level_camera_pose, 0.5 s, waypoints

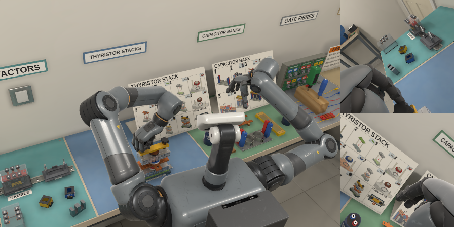R 344 806 1151, 0 100 0, -39 0 92, 96, tips 17 -13 122, 29 106 123, 6 107 125, -18 107 121. L -40 943 960, 1 100 1, 84 -1 54, 15, tips 17 -24 124, 25 -68 125, 6 -44 75, -13 -40 67. Base. Camera 1126, 4 62 78, 100 -7 0
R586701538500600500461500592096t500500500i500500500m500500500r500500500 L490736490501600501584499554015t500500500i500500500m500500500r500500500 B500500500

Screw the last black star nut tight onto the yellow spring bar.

L490736490500600501598499521000t503471489i498530487m500500494r500500494
